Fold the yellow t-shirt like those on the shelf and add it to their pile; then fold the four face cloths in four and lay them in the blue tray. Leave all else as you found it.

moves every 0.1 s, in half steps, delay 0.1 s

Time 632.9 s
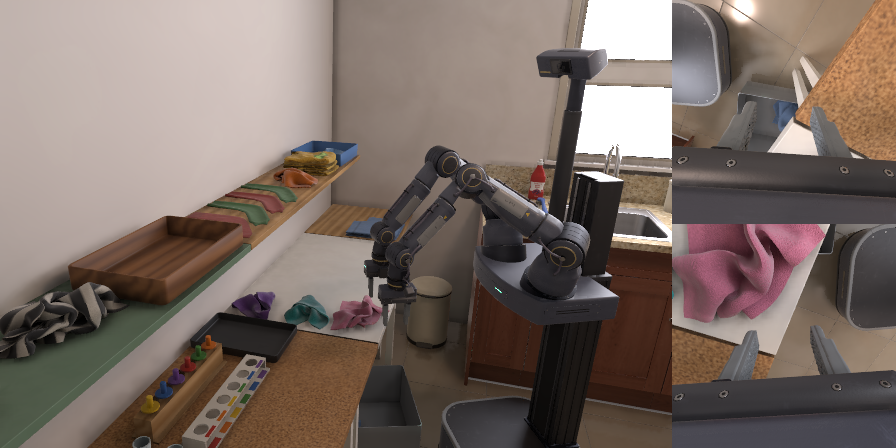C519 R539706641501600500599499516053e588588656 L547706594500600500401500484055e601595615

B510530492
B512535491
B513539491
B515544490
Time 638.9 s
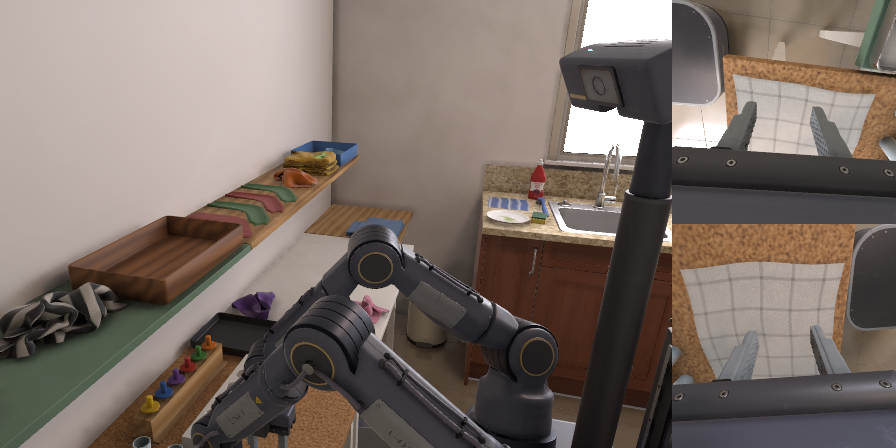C519 R465706459500600500597500475053e516588455 L453705413500600500403500524055e496588383

L514442483512474503500e515454444
L519426479515466504500
L519426479515464504500
L517428480515464504500
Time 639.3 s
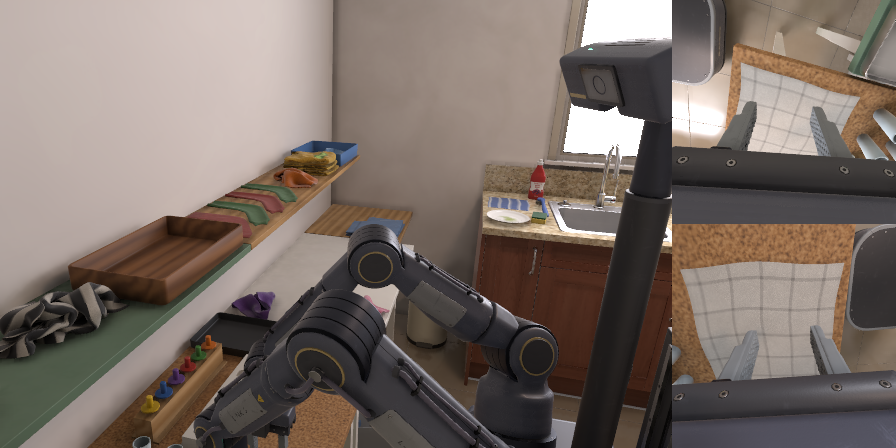C519 R465706459501600500597500475053e516588455 L456691409495599511400495500055e502577372

L517426480517464504500
L519424479517466504500
L517424478514466503500
L517426480514466503500
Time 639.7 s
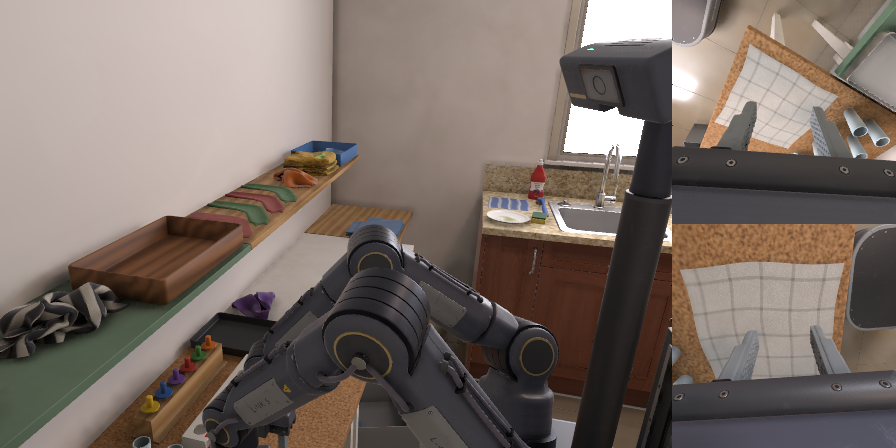C519 R465706459501600500597499475053e516588455 L459676404489597520403494475055e512566362

L517426478515464504500
L517426478515464504500
L517426478515466504500
L517426478517466504500
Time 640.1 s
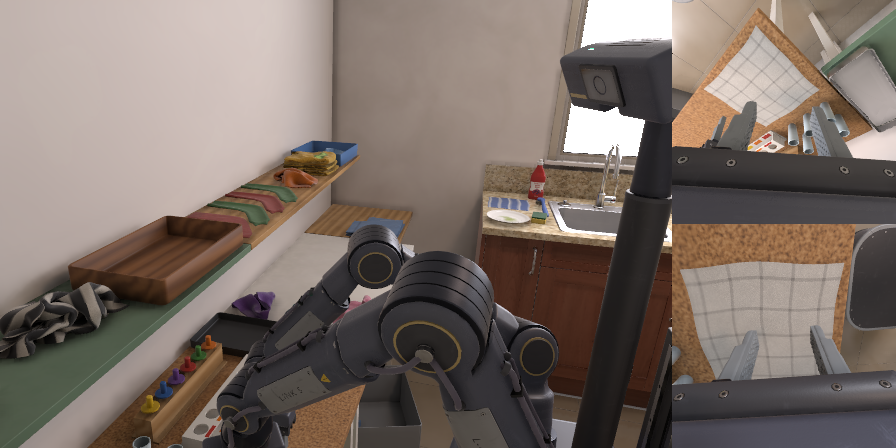C519 R465706459501600500597499475053e516588455 L462662400481595526412495453055e526558352

L517426478516466502500
L517426478514466503500
L516424480513466505500
L518420486510464509500
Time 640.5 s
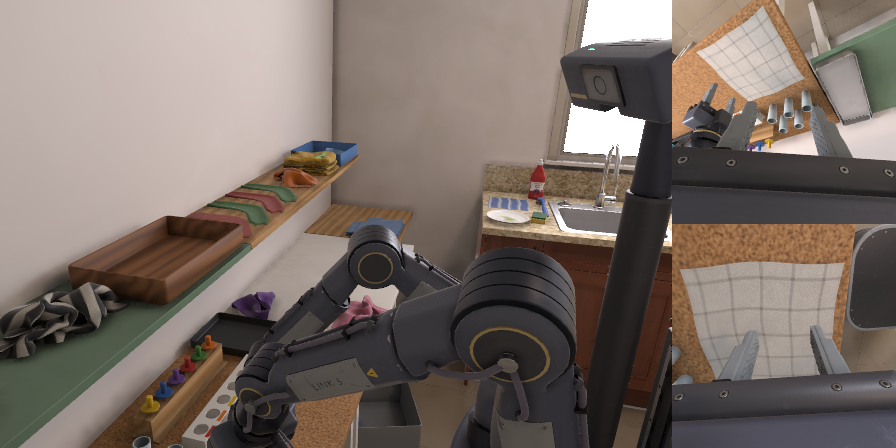C519 R465706459501600500597499475053e516588455 L465646395470591530428499431055e540554343

L520412491507464510500
L522408495505464511500
L520410496505464511500
L520410496505464511500
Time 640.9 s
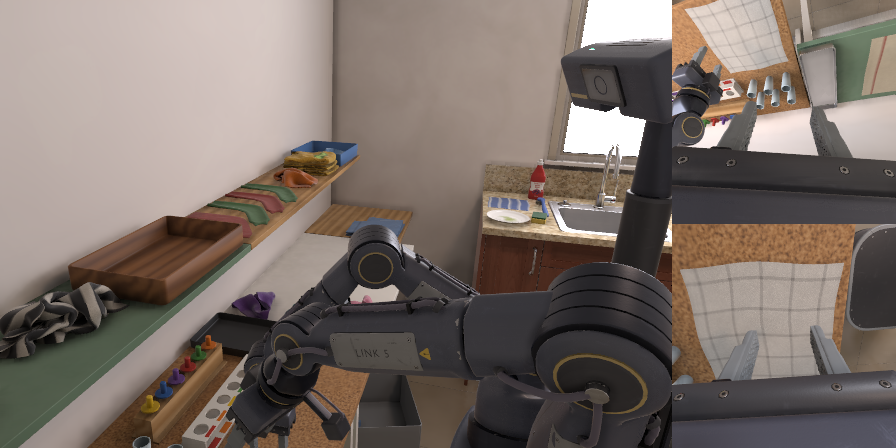C519 R465706459501600500597499475053e516588455 L469630394458587525445497417055e552554333

L523408497505462511500
L522408495505464511500
L522406495505464511500
L522408495505464511500
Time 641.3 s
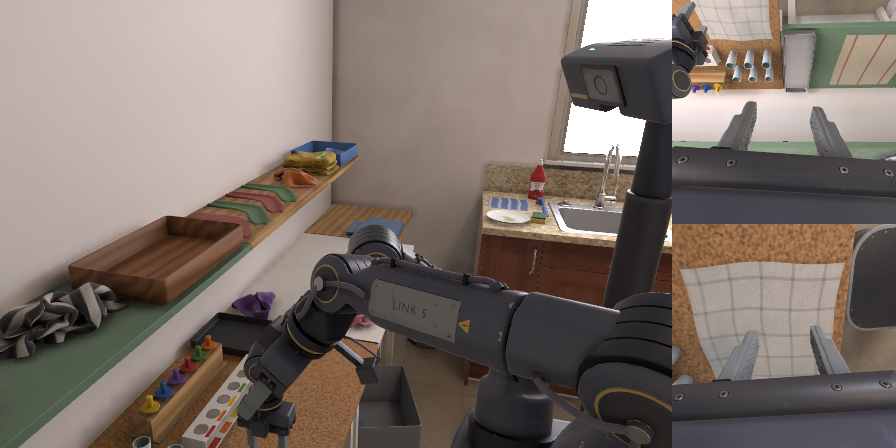C519 R465706459501600500597499475053e516588455 L473611393446583516468497405055e557556326

L523410497503462512500
L524408494503462512500
L524408494505464511500
L524408494505464511500
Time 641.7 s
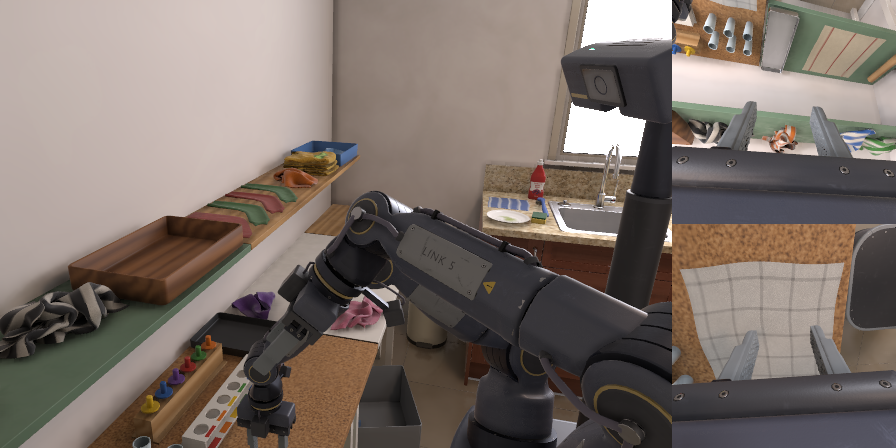C519 R465706459501600500597499475053e516588455 L477592391437578503494498400055e557557325

L524414494505466511500
L516446497501478508500
hold
hold
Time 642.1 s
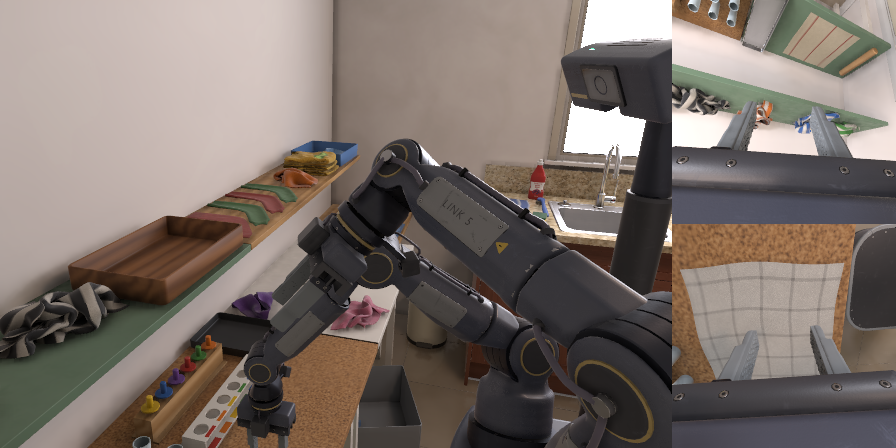C519 R465706459501600500597500475053e516588455 L480580391433574493510500401055e555556328

L502500499500500500500
L503500501500502500500
L503498507500516500500
L503500512500530500500
L504498514500538500500
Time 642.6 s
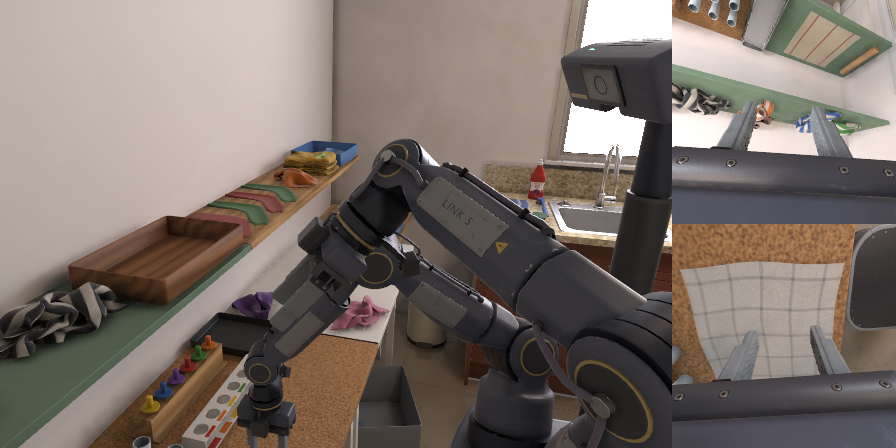C519 R465706459501600500597500475053e516588455 L480581392433574500500500400055e556556326

L504498516500540500500
L505498517500538500500
L505500517500540500500
L507498517500540500500
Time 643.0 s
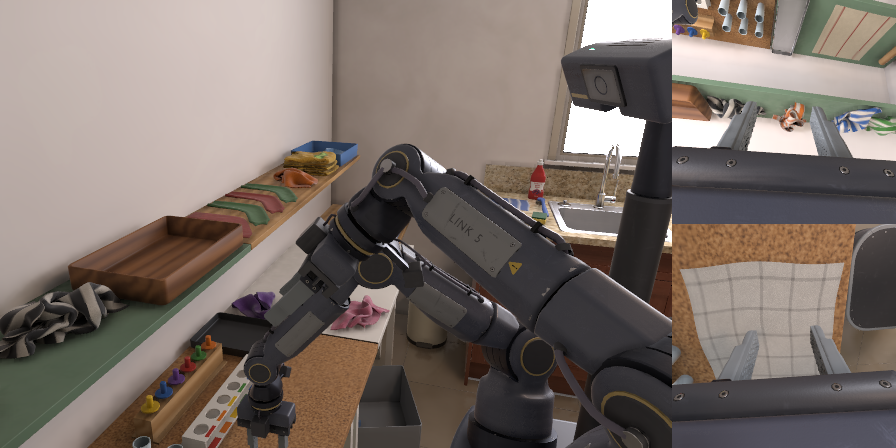C519 R465706459501600500597500475053e516588455 L480581395436574518472500404055e559558321

L507498517501540502500
L507498517501540502500e501510482
L508498514500538500500
L508498514500540500500
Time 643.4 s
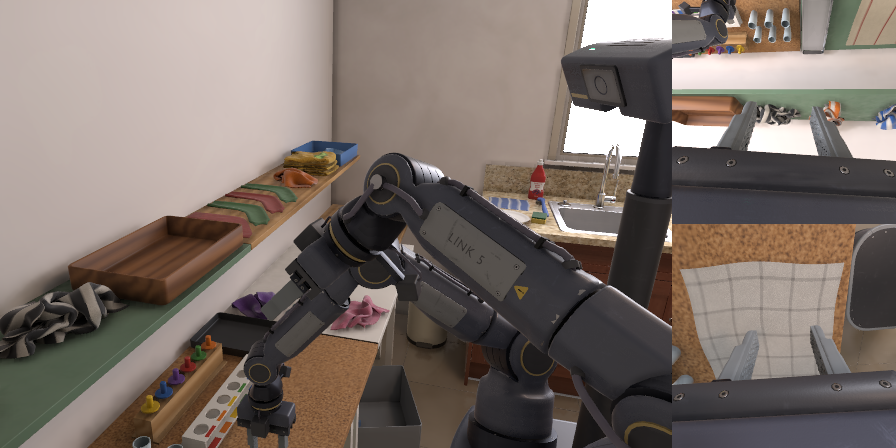C519 R465706459500600500597500475053e516588455 L481581398442574534450500414055e560560318

L508498514500540500500
L509498516500540500500
L509498516500538500500
L509500516500538500500
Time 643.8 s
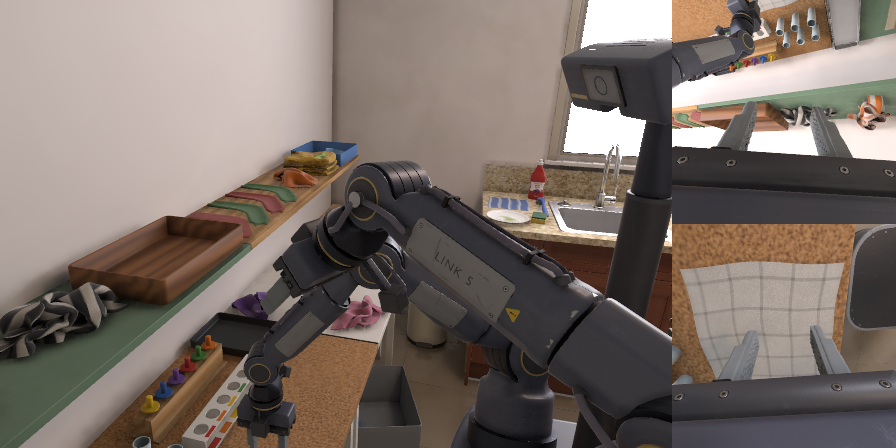C519 R465706459500600500597500475053e516588455 L482580401455574550426500433055e559561317

L510498513500536500500
L508498508500524500500
hold
hold
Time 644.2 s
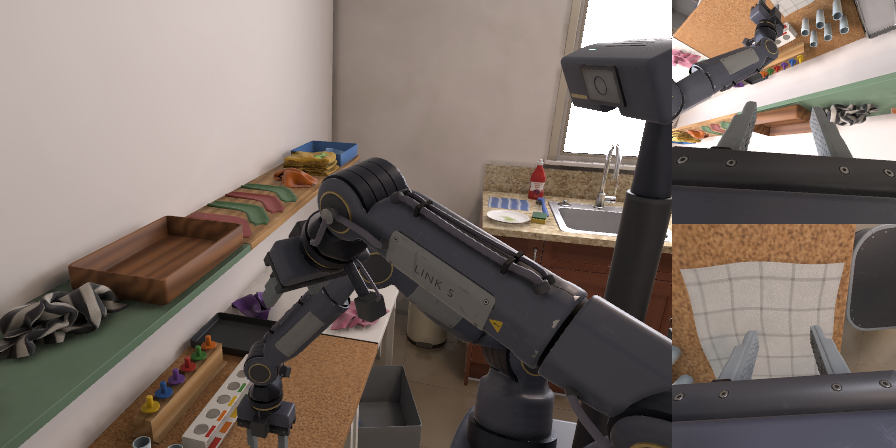C519 R465706459501600500597500475053e516588455 L483580403465574557415500447055e559560318

hold
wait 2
L506502504
hold
hold
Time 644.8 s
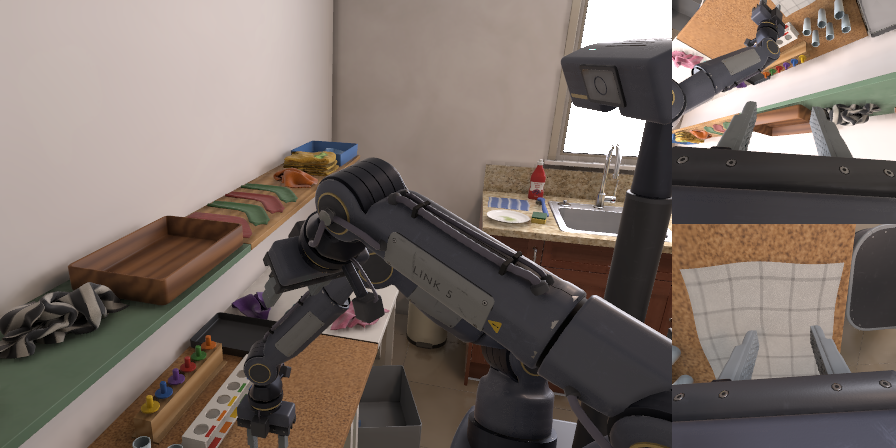C519 R465706459501600500597500475053e516588455 L483581403465574557415500447055e559560318

hold
L497540497491508499500
L489582494482518499500
L483606490479522496500
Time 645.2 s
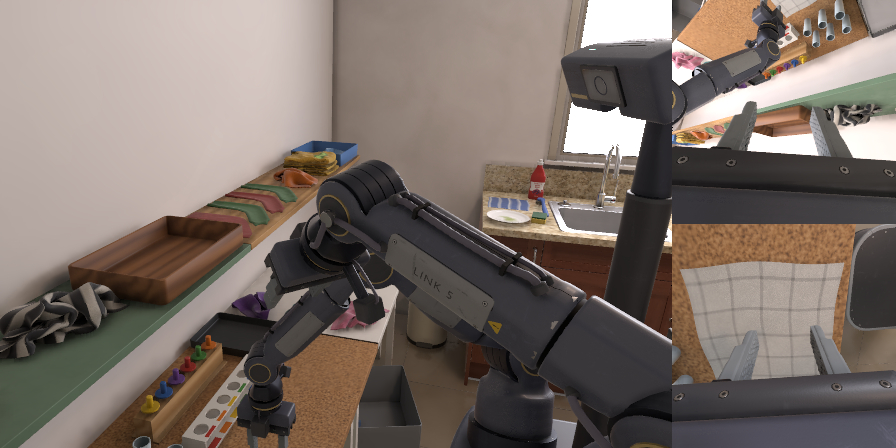C519 R465706459500600500597500475053e516588455 L483586402467576555413499450055e558559320

L485606489479522496500
L486604488480522498500
L486606488480522498500
L486604488480520498500
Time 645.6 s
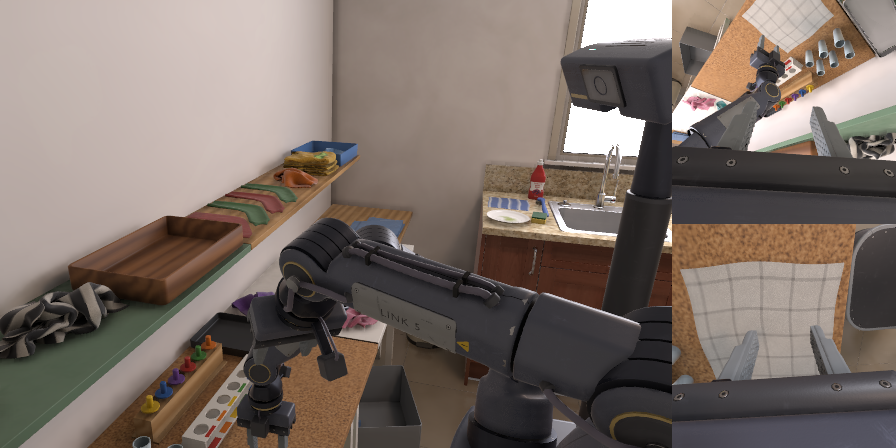C519 R465706459500600500597500475053e516588455 L479608400477585548406494465055e555556328

L486604488479520496500
L486604488479522496500
L484604487477522497500e456488580
L484602487478522499500e451494580
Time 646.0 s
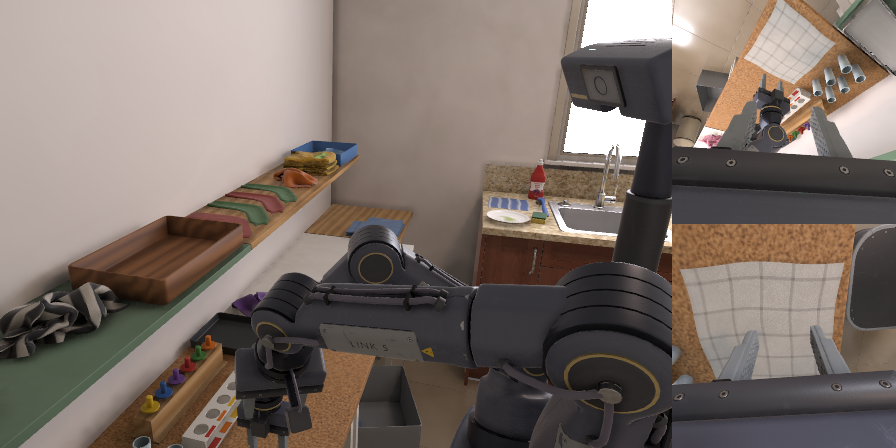C519 R465706459500600500597500475053e516588455 L475632397487592536402493483055e548553341

L484602487480522498500e446500577
L483602486480520498500
L484602487480520498500
L486600487480522498500
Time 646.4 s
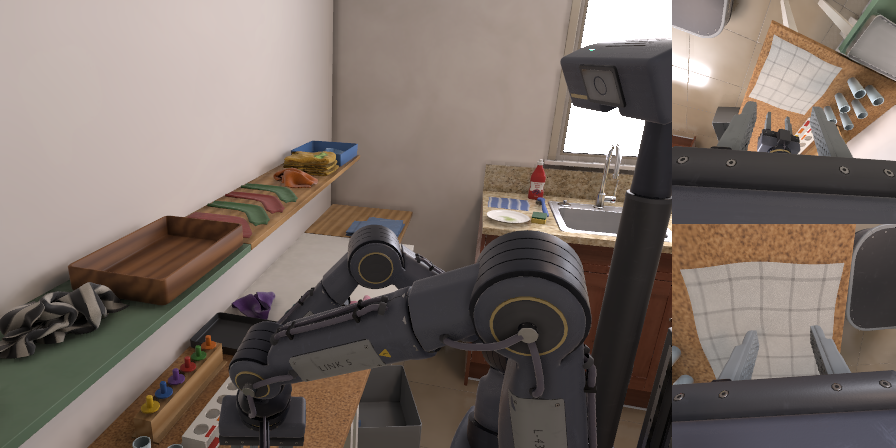C519 R465706459500600500597500475053e516588455 L471651395493597525400493497055e536554356

L484600487480522498500
L483602486480520498500
L483602486480520498500e428544570
L484600487480522498500
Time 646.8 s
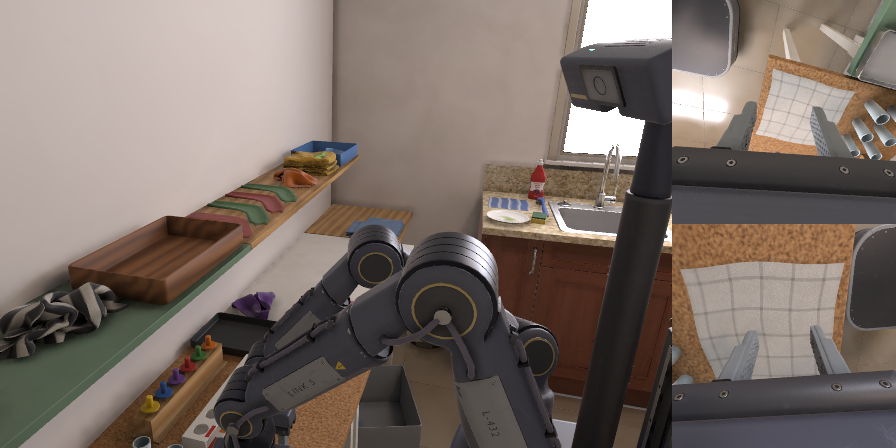C519 R465706459500600500597500475053e516588455 L468673392498599511401496513055e521561369

L484592487480520498500
L490560491487512499500
L497522497
hold
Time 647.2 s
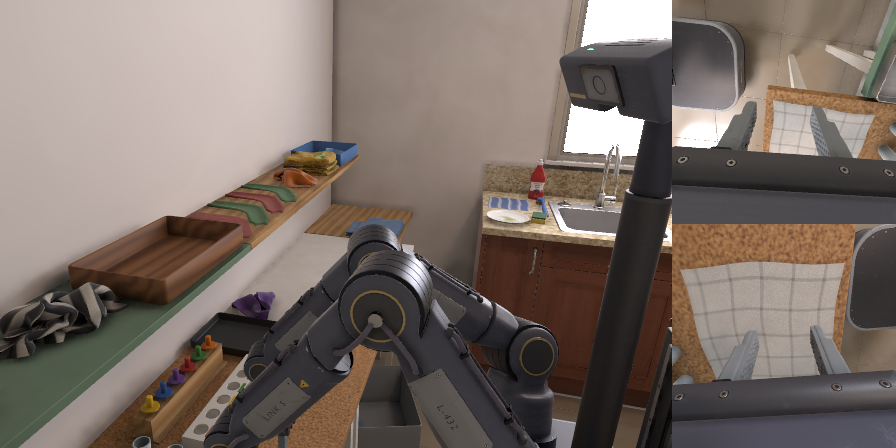C519 R464706460501600500597499475053e516588455 L464689390500600500403500524055e513569378

hold
L502498499500500500500
hold
B500499500
B499496501
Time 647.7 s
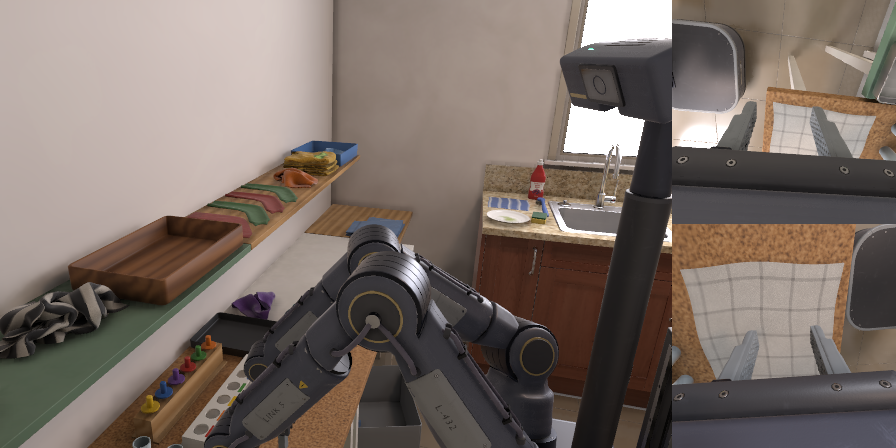C519 R465706459501600500597500475053e516588455 L465688390500600500403500524055e513569378

B498491502
B496486503
B495481503
B493477504
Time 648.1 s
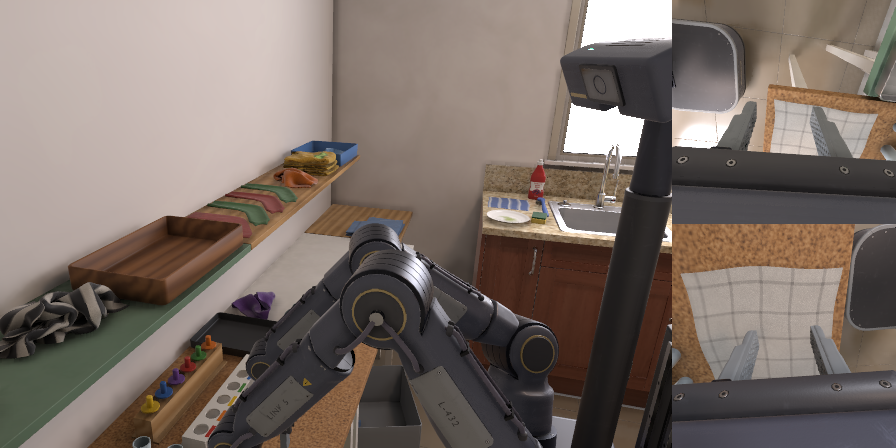C519 R466706462501600500597499475053e519588459 L467688393500600500403500524055e516569382

B493473505
B491468506
B490462507
B489458508
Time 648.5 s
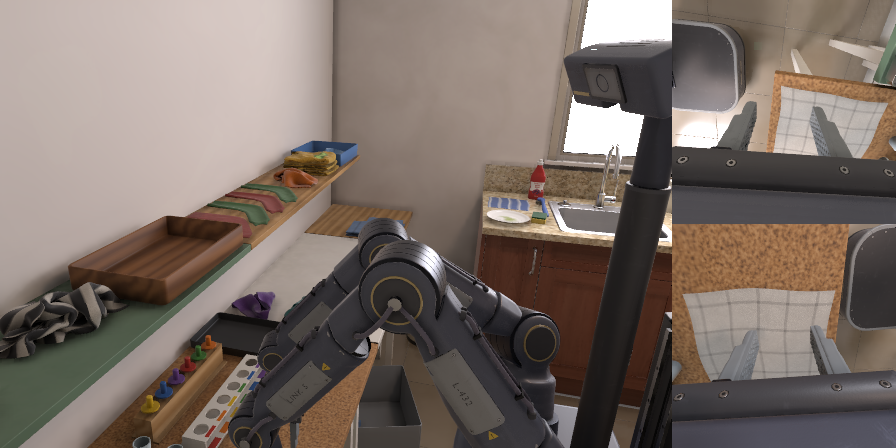C519 R471706471501600500597499477053e524588469 L473688402500600500403500522055e523569392

B489455508
B487451509
B486447510
B485443511
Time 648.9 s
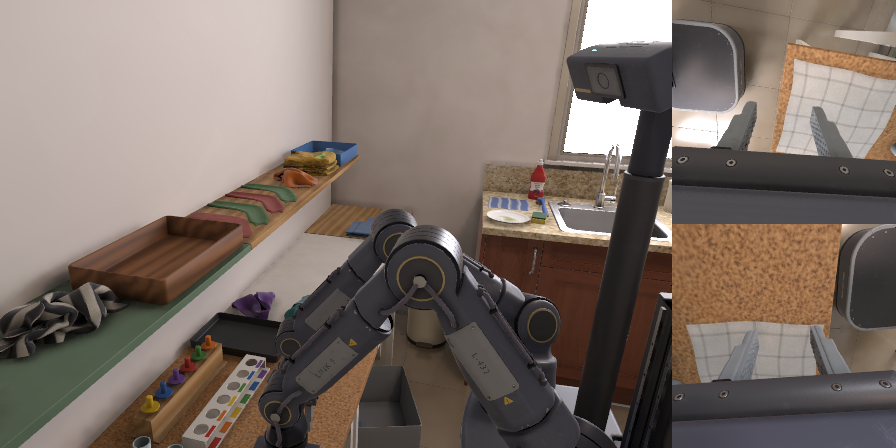C519 R479706485501600500598499479053e532588485 L482688416500600500402500520055e532569408

B485440511
B484438511
B483435512
B482432513
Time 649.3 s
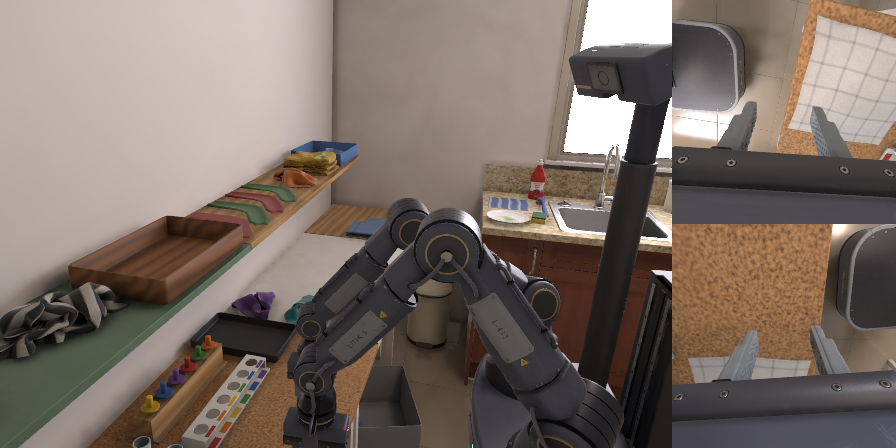C519 R489706504501600500598500482053e542588506 L494688435500600500401500517055e545569429

B482428514
B482428513
B481426513
B480425514
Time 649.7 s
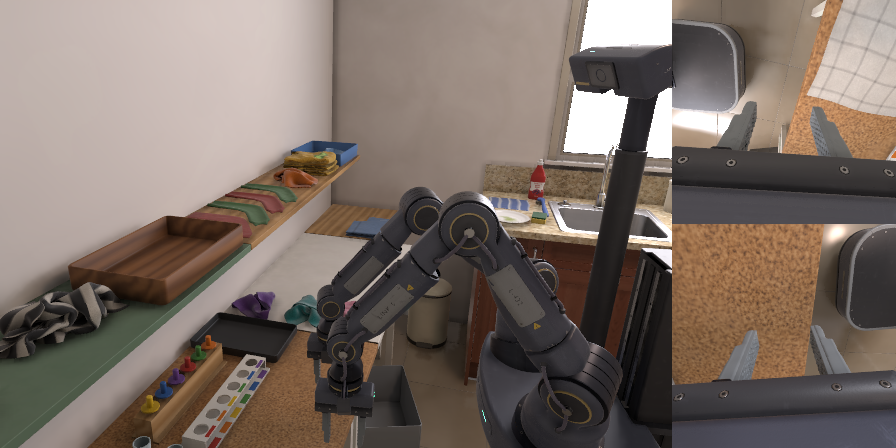C519 R500706530501600500599499487053e552588532 L509688461500600500401500513055e558569455

B480424514
B480422515
B480422515
B481423514
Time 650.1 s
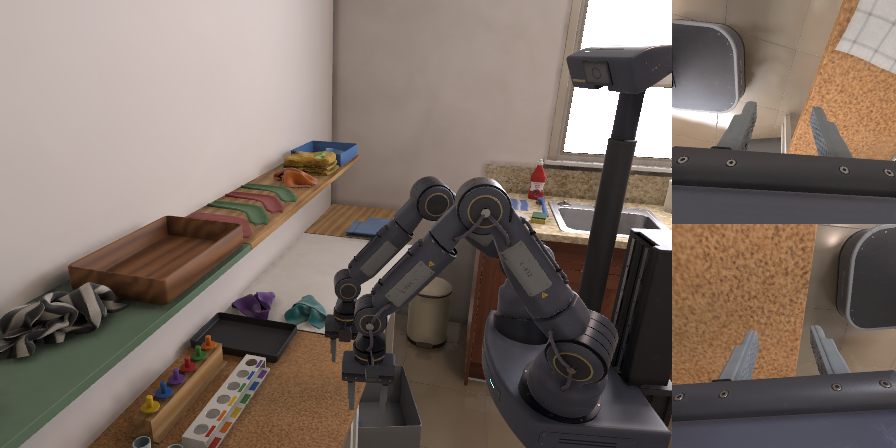C519 R511706555500600500600500491053e563588558 L522688487500600500400500508055e572569482

B481423514
B480422514
B480425514
B481426514
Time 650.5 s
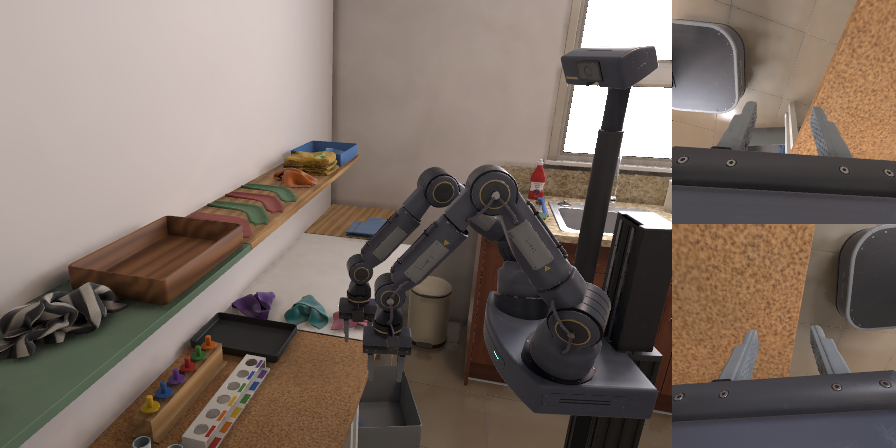C519 R519706577501600500600499494053e572588586 L533688509500600500400500505055e584569510

B481427514
B482430513
B482431513
B483432513
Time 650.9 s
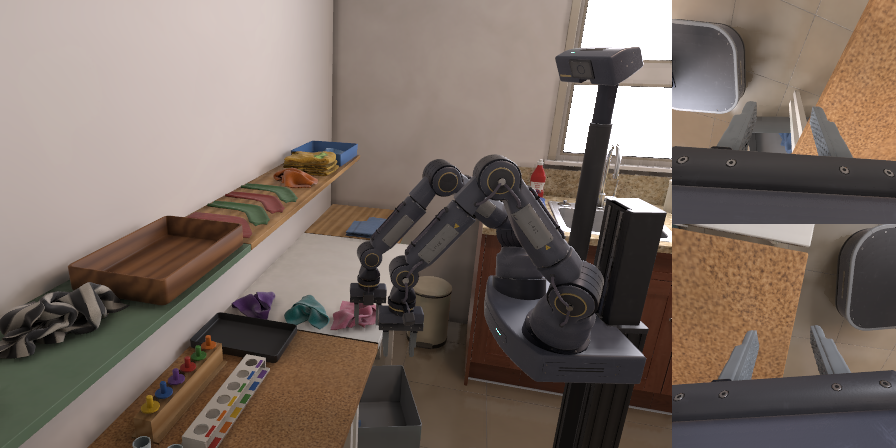C519 R527706601500600500600500498053e579588612 L543688534500600500400500501055e594569536

B483434512
B484439511
B485441511
B486444511
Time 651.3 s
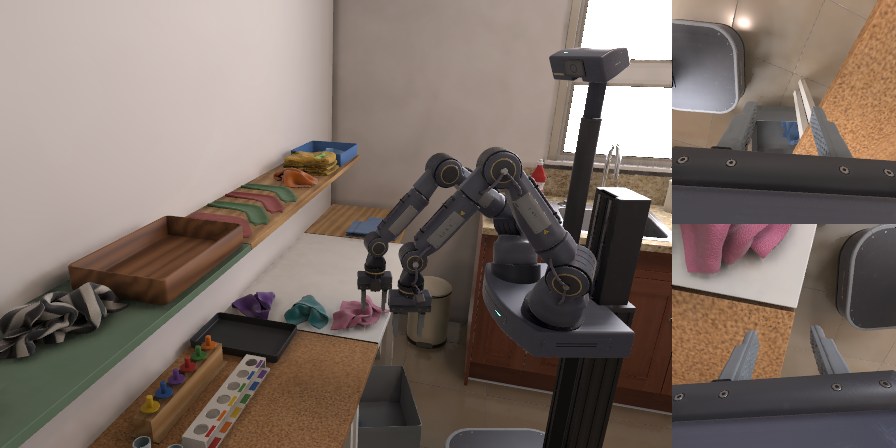C519 R534706626500600500600500502053e585588635 L553688559500600500400500497055e602569560

B487448510
B487451509
B488455508
B489459507
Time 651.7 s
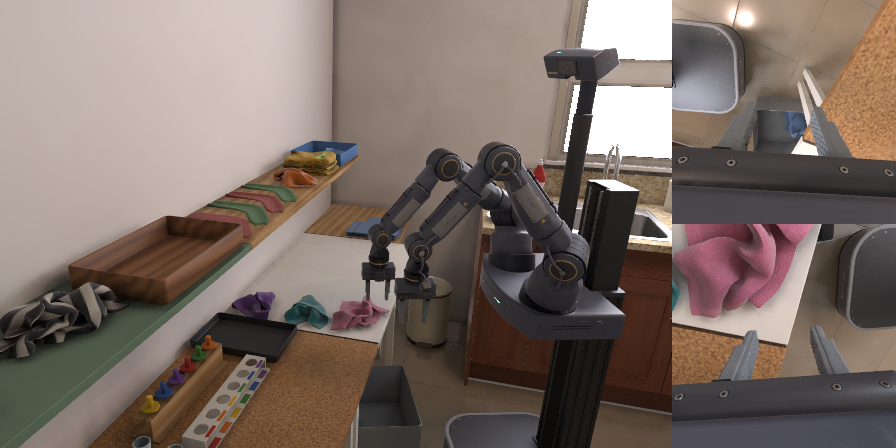C519 R537706641500600500600500504053e589588653 L558688574500600500400500495055e608569578

B490463507
B491469506
B493473505
B494477504
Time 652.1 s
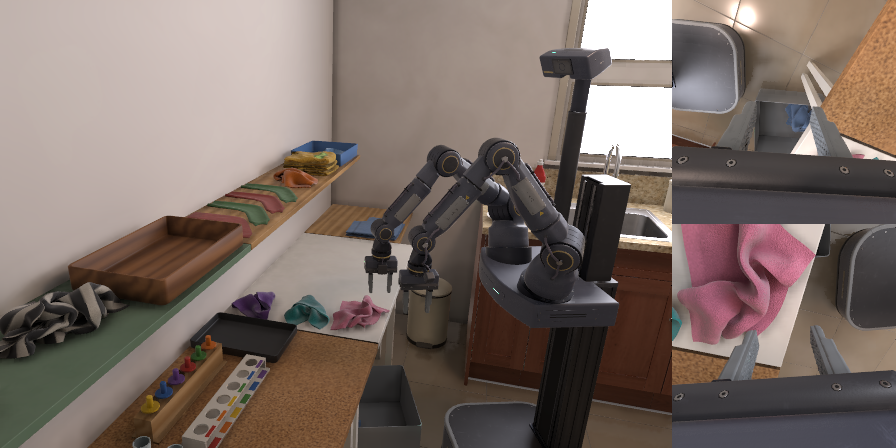C519 R540706653500600500600500506053e591588665 L562688587500600500400500493055e612569591

B495482503
B496487503
B498492502
hold
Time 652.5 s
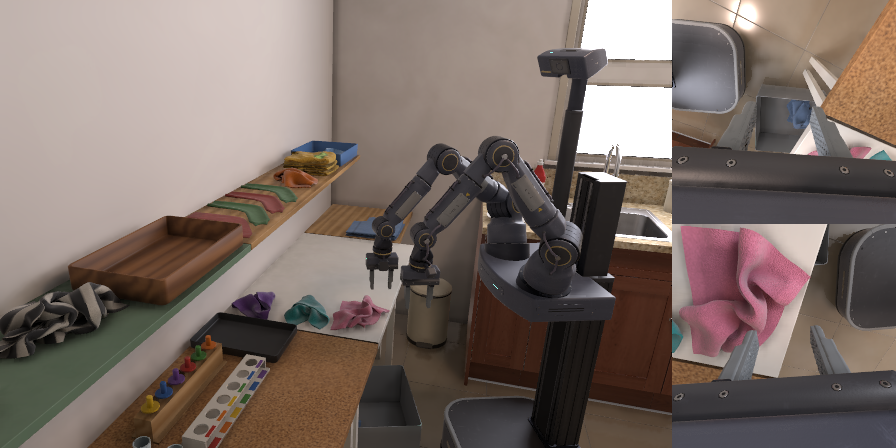C519 R542706658500600500600500507053e592588671 L564688593500600500400500492055e614569596

hold
hold
hold
hold
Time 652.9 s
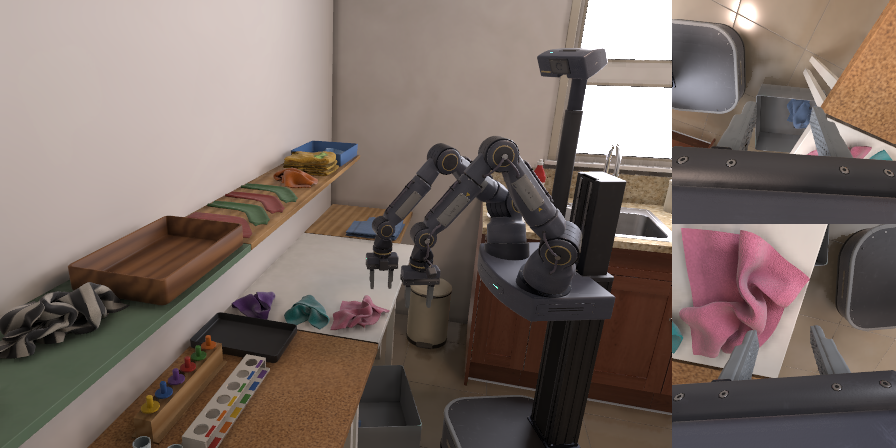C519 R542706658500600500600500507053e592588671 L564688593500600500400500492055e613569596

hold
hold
B500497502
B499490508
B497478518
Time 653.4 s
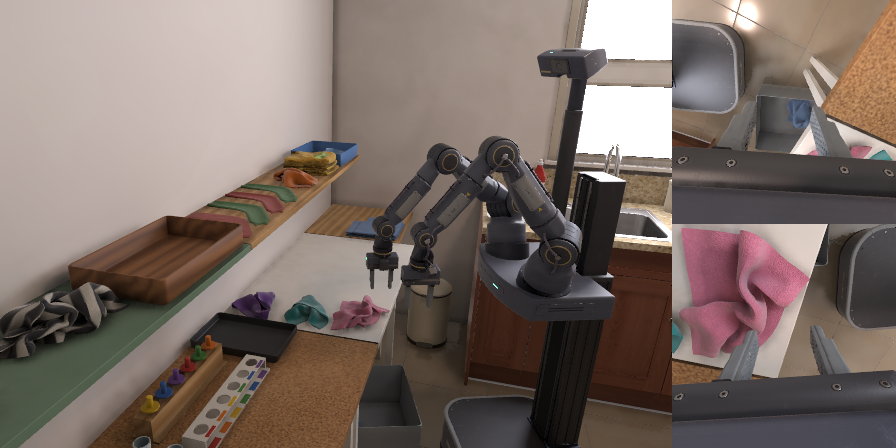C519 R541706659500600500600499509053e592588671 L565689593500600500400500491055e614569597

B496466528
B495455537
B495446544
B494439550
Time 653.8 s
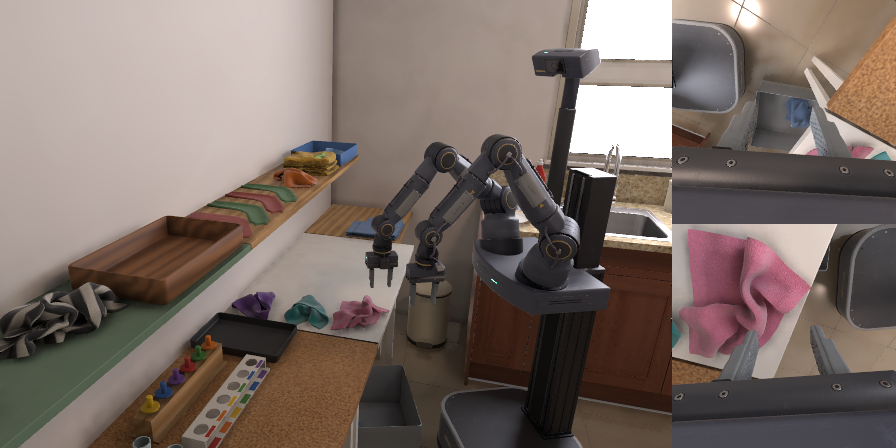C519 R541705663500600500598500519053e590588680 L571688601500600500402500480055e619569609

B494434555
B494431558
B494429559
B494431557
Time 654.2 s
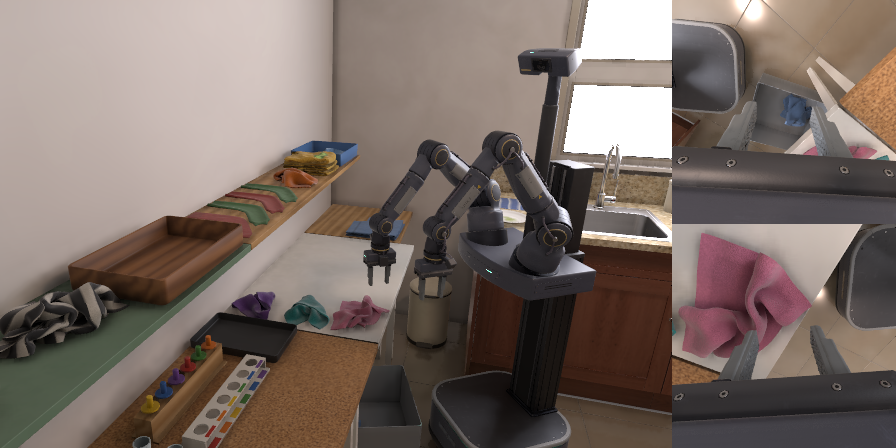C519 R540705668500600500594500533053e585588693 L578688611500600500406500466055e625569627

B494434554
B495439550
B495448543
B495456536
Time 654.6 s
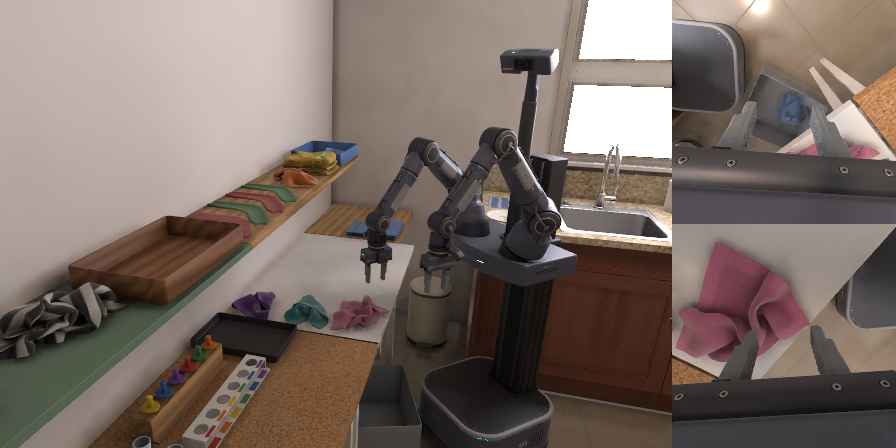C519 R537706674500600500589500546053e579588705 L583688623500600500412500453055e628569645

B496466529
B498479518
B499490508
hold
